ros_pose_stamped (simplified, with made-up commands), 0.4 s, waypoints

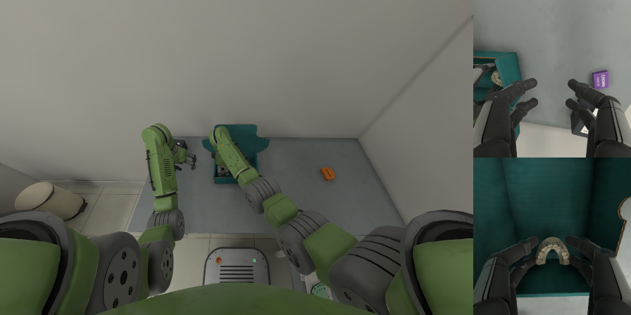R 556 69 48, -1 -1 -100, -100 -1 1, 42, tips 18 -29 147, 18 29 147, -18 35 147, -18 -35 147. L 520 249 136, 14 -13 -98, 0 99 -13, 48, tips 18 32 147, 18 -32 146, -18 -32 146, -18 32 146. Base. Head 0 55. Camera 106 2 799, 57 0 -82, 0 -100 0
right_pose: {position: {x: 0.5562, y: 0.0692, z: 0.0477}, orientation: {x: 0.712, y: -0.702, z: 0.002, w: 0.008}}
right_gripper: {position: 0.0418}
right_thumb: {thumb_x: 0.0184, thumb_y: -0.0291, thumb_z: 0.1470}
right_index: {index_x: 0.0184, index_y: 0.0287, index_z: 0.1470}
right_middle: {middle_x: -0.0184, middle_y: 0.0350, middle_z: 0.1471}
right_ring: {ring_x: -0.0184, ring_y: -0.0350, ring_z: 0.1471}
left_pose: {position: {x: 0.5199, y: 0.2492, z: 0.1363}, orientation: {x: -0.004, y: 0.995, z: -0.067, w: 0.070}}
left_gripper: {position: 0.0478}
left_thumb: {thumb_x: 0.0185, thumb_y: 0.0321, thumb_z: 0.1465}
left_index: {index_x: 0.0184, index_y: -0.0317, index_z: 0.1463}
left_middle: {middle_x: -0.0184, middle_y: -0.0316, middle_z: 0.1463}
left_ring: {ring_x: -0.0184, ring_y: 0.0315, ring_z: 0.1463}
base: {forward: 0.0000, left: 0.0000, turn_left: 0.000}
head: {pan: 0.001, tilt: 0.961}

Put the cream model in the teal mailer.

right_pose: {position: {x: 0.5570, y: 0.0683, z: 0.0169}, orientation: {x: 0.712, y: -0.703, z: 0.002, w: 0.001}}
right_gripper: {position: 0.0422}
right_index: {index_x: 0.0184, index_y: 0.0287, index_z: 0.1471}
right_middle: {middle_x: -0.0184, middle_y: -0.0070, middle_z: 0.1311}
right_ring: {ring_x: -0.0184, ring_y: 0.0069, ring_z: 0.1311}
left_pose: {position: {x: 0.5200, y: 0.2496, z: 0.1361}, orientation: {x: -0.004, y: 0.995, z: -0.068, w: 0.070}}
left_thumb: {thumb_x: 0.0184, thumb_y: 0.0316, thumb_z: 0.1467}
left_index: {index_x: 0.0184, index_y: -0.0318, index_z: 0.1462}
left_middle: {middle_x: -0.0184, middle_y: -0.0312, middle_z: 0.1463}
left_ring: {ring_x: -0.0184, ring_y: 0.0316, ring_z: 0.1462}
